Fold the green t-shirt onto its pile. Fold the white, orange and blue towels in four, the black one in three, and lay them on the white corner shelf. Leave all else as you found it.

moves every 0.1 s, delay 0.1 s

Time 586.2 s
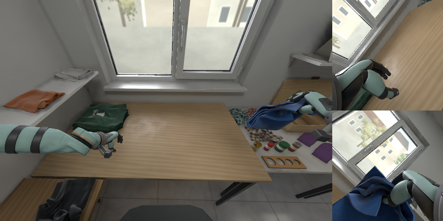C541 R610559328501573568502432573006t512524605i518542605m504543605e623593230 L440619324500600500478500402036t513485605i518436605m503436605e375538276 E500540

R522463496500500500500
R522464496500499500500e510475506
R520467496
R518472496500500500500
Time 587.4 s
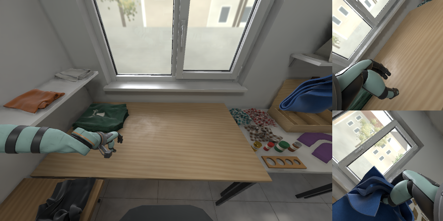C541 R627533326500575567501433574006t512524605i518542605m504543605e632571233 L440619324500600500478500402036t513485605i518436605m503436605e375538276 E500540

hold
hold
hold
R498498498
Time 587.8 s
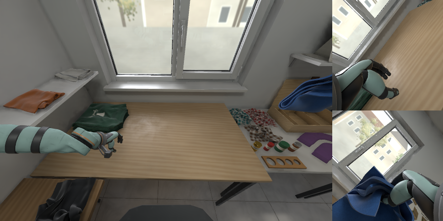C541 R627533326500575567501433575006t512524605i518542605m504543605e632571233 L440619324500600500478500402036t513485605i518436605m503436605e375538276 E500540

hold
hold
hold
hold
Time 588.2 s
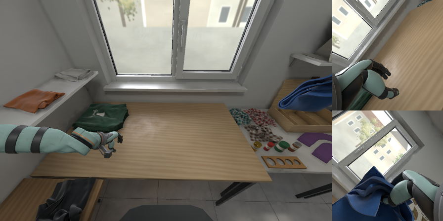C541 R627533326500575567501433575006t512524605i518542605m504543605e632571232 L440619324500600500478500402036t513485605i518436605m503436605e375538276 E500540

hold
hold
hold
B500500505
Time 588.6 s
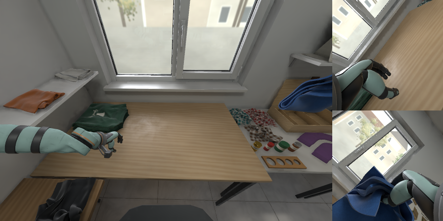C541 R627533326500575567501433575006t512524605i518542605m504543605e632571232 L440619324500600500478500402036t513485605i518436605m503436605e375538276 E500540

B501500512
B502500519
B503500526
B503500532
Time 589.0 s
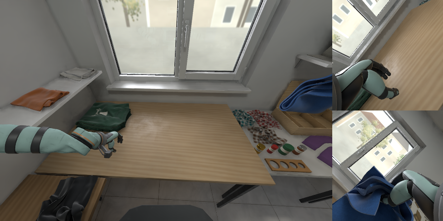C541 R627533326500575567501433575006t513524605i518542605m504543605e632571233 L440619324500600500478500402036t513485605i518436605m503436605e375538276 E500540

B503500538
B504500544
B505500551
B505500556
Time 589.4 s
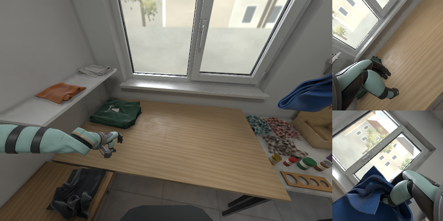C541 R627533326500575567501433575006t513524605i518542605m504543605e632571233 L440619324500600500478500402036t513485605i518436605m503436605e375538276 E500540

B506500561
B506500565
B507500569
R498497498 B507500573
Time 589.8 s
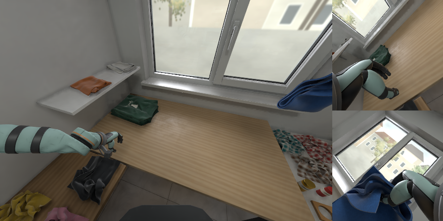C541 R627533326500575566501434575006t513523605i518542605m504543605e632571232 L440619324500600500478500402036t513485605i518436605m503436605e375538276 E500540

B507501575
B507501578
B508500580
B508500581
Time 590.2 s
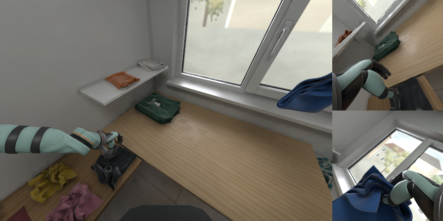C541 R627533326500575566501434575006t514523605i518542605m504542605e632571232 L440619324500600500478500402036t513485605i518436605m503436605e375538276 E500540

B508500582
B507500582
B507501582
B508501581
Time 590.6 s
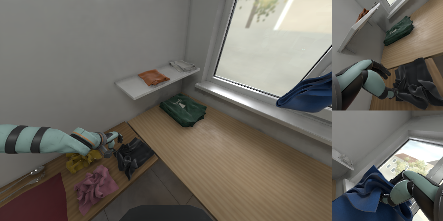C541 R627533326500575566501434575006t514523605i518542605m504542605e632571232 L440619323500600500478500402036t513485605i518436605m503436605e375538275 E500540

B508500579
B507500576
B507500573
B507500570
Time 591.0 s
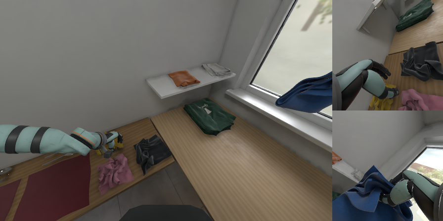C541 R627533326500575566501434575006t515523605i518542605m504542605e632571232 L440619323500600500478500402036t513485605i518436605m503436605e375538275 E500540

Rt500525491 B506500566
B505501562
B505501557
R498498498 B505500552
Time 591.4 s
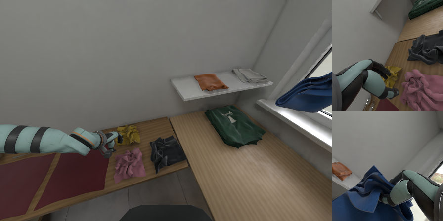C541 R627533326500575566501434575006t515523605i518542605m504542605e632571232 L440619323500600500478500402036t513485605i518436605m503436605e374538275 E500540

B505500546
B504500540
B503500533
B502500527
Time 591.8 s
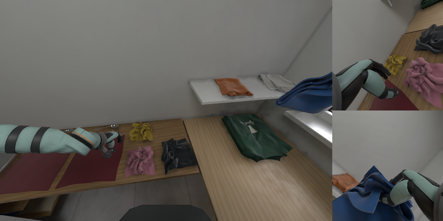C541 R627533326500575566501434575006t515523605i518542605m504542605e632571232 L440619323500600500478500402036t513485605i518436605m503436605e375538275 E500540

B502500521
B501500514
B501500507
B505497502
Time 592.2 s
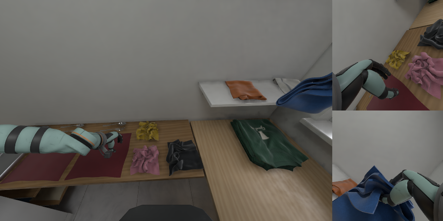C541 R627533326500575566501434575006t515523605i518542605m504542605e632571232 L440619323500600500478500402036t513485605i518436605m503436605e375538275 E500540

B515490499
B528483499
B537478500
B540475500
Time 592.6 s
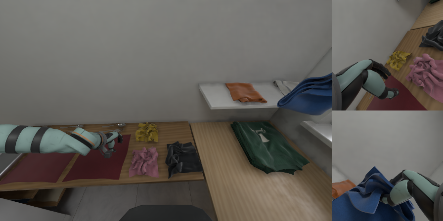C540 R627531326501574567501433574006t515523605i518542605m504542605e634571236 L441618325500600501478501402036t513485605i518436605m503436605e377538279 E500540

B536477499
B527484499
B513492500
hold
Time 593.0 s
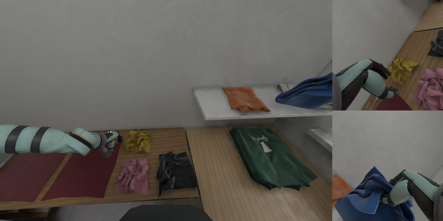C541 R627535325500575566502434575006t515523605i518542605m504542605e629571228 L439619322499600499478499402036t513485605i518436605m503436605e372538271 E500540

hold
hold
hold
hold
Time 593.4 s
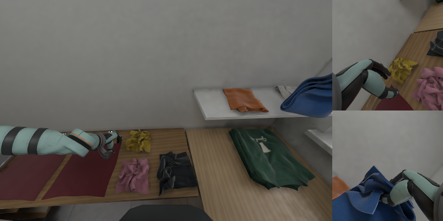C540 R627532325501574567501433574006t515523605i518542605m504542605e633571235 L440618324500600501478501402036t513485605i518436605m503436605e376538277 E500540

hold
hold
hold
hold
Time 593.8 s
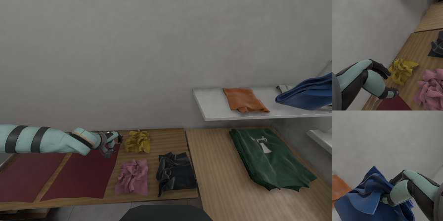C541 R627534326500575566501434575006t515523605i518542605m504542605e631571231 L440619323500600500478500402036t513485605i518436605m503436605e374538274 E500540

hold
E496500
E477500
E446500
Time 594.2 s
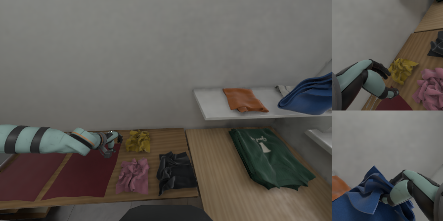C540 R627533326500575567501433575006t515523605i518542605m504542605e632571234 L440619324500600500478500402036t513485605i518436605m503436605e375538276 E500540

E414500
E392500
E386500
E399500
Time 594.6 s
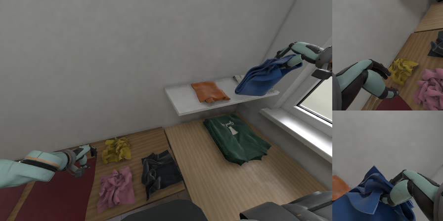C541 R590533361480575563478434571006t515523605i518542605m504542605e624571273 L414619301500600500509500400036t513485605i518436605m503436605e366538234 E482540

E428500
hold
hold
R500498499
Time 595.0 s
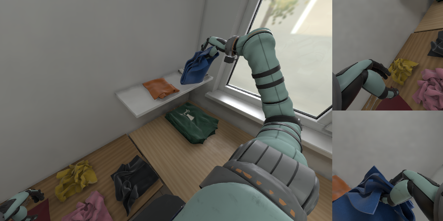C540 R537533385459575552454434559006t515523605i518542605m504542605e600571316 L393619266500600500544500410036t513485605i518436605m503436605e373538188 E461540

hold
hold
hold
hold
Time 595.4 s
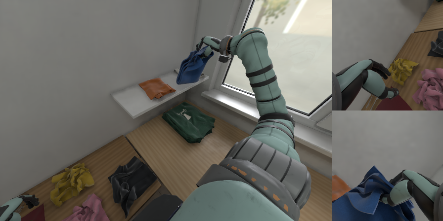C540 R535533386458575551453434558006t515523605i518542605m504542605e598571317 L393619264500600500546500411036t513485605i518436605m503436605e374538185 E460540

hold
hold
hold
hold
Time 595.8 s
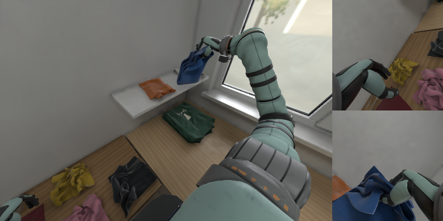C540 R534533386458575551453434558006t515523605i518542605m504542605e598571317 L393619264500600500546500411036t513485605i518436605m503436605e374538185 E460540

hold
R498498502
R495498507
R493498511
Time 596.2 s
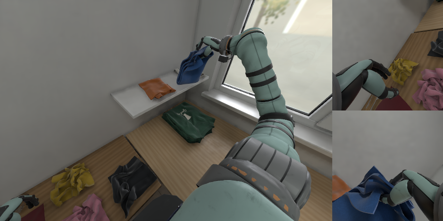C540 R534533387458575551453434558006t515523605i518542605m504542605e598571318 L393619264500600500546500411036t513485605i518436605m503436605e374538185 E460540

R491499514
R490499517501499500500
R488500520
R487500521500499500500
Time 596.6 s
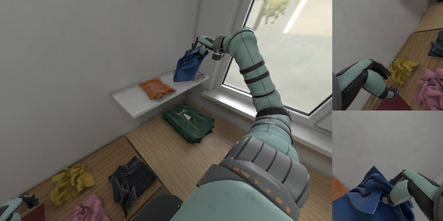C540 R530533394457575551452434558006t515523605i518542605m504542605e596568321 L393619264500600500546500411036t513485605i518436605m503436605e374538185 E460540

R487500520
R487500519501499500500
R487500519
R486501519
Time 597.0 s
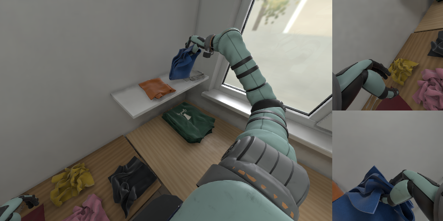C540 R524534404457575550451434557006t515523605i518542605m504542605e592563326 L393619264500600500546500411036t513485605i518436605m503436605e374538185 E460540

R486502519
R486501519501499501500e482500514 L500499499
R485502519e481501514
R485503519e480503513
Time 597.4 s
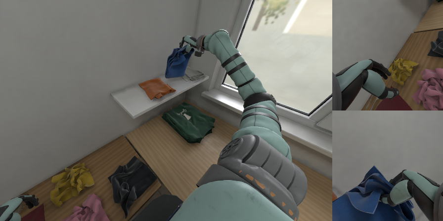C540 R518536413456575550451434556006t515523605i518542605m504542605e585561332 L393619264500600500546500411036t513485605i518436605m503436605e374538185 E460540

R485504518
R485506517501499500500
R487510515
R492516508
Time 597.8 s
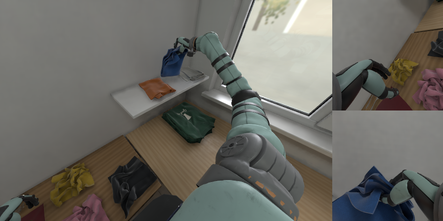C540 R512539422455575550450433556006t515523605i518542605m504542605e576562337 L393619264500600500546500411036t513485605i518436605m503436605e374538185 E460540

R498521501501500501500
R504522495503500502500
R507520490503500503500
R512516485503500503500
